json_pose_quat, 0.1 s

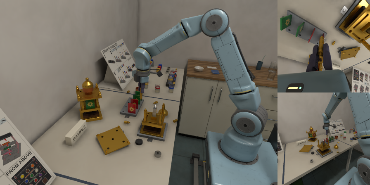R 542 -117 154, 0 -1 -100, -70 71 -1, 12. Base. Camera 347 724 590, 22 -86 -46, -96 -26 3
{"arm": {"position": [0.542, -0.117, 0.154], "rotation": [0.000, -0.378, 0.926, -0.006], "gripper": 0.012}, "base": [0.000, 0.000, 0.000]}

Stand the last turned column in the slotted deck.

{"arm": {"position": [0.511, -0.075, 0.150], "rotation": [-0.001, -0.378, 0.926, -0.004], "gripper": 0.000}}
